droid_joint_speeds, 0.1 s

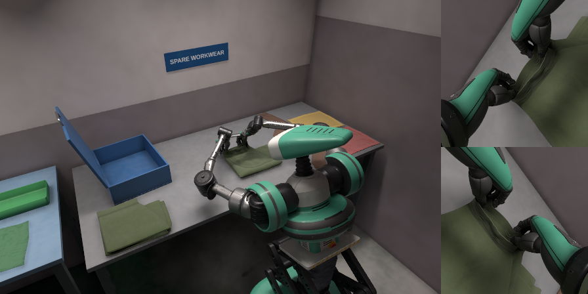R joints 117 27 -90 78 -106 67 -145, 699 -57 38, -4 -5 -100, 95 31 -5, 0, tips 17 55 122, 21 70 126, 4 67 125, -12 62 122, -27 65 109. L joints 103 27 -69 79 62 -75 26, 698 68 35, -3 5 -100, -93 37 5, 0, tips 17 -56 122, 22 -70 125, 4 -62 125, -12 -60 122, -27 -62 109. Torso joints 89. Base. Camera -554 701 1003, 75 -36 -55, -46 -89 -4

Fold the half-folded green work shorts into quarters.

[-0.02, -0.10, 0.01, -0.19, 0.03, -0.02, -0.11, 1.00, 0.000, 0.000, 0.000, 0.000, 0.000, 0.000, 0.000, 0.000, 0.000, 0.000, 0.000, 0.000, 0.000, 0.000, 0.000, 0.01, -0.09, 0.00, -0.19, 0.01, 0.03, -0.09, 1.00, 0.000, 0.000, 0.000, 0.000, 0.000, 0.000, 0.000, 0.000, 0.000, 0.000, 0.000, 0.000, 0.000, 0.000, 0.000, 0.000, 0.000, 0.000, 0.00]
